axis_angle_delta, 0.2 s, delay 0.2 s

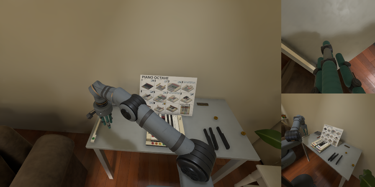R 502 430 93, 1 0 -100, 1 -100 0, 34. Base. Camera 24 176 805, 74 6 -67, 8 -100 0

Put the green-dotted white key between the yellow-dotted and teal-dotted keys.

position: -0.9 8.2 -1.0; rotation: 0.95 -0.23 0.21 1.6
